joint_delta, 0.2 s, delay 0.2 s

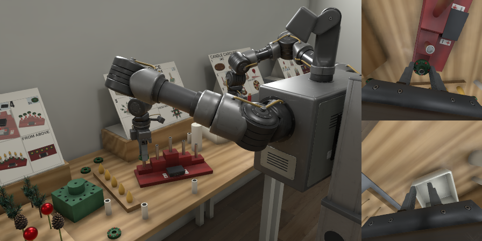R joints 111 20 -118 94 -68 19 -1, 558 -181 891, 0 1 -100, 28 96 0, 30. L joints 113 37 -127 96 -66 16 -140, 550 330 870, 0 0 -100, -95 30 0, 39. Torso joints 641. Base. Camera -416 854 1432, 75 -55 -36, -60 -80 -2

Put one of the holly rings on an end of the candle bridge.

L455499497487526469496513 B500500500
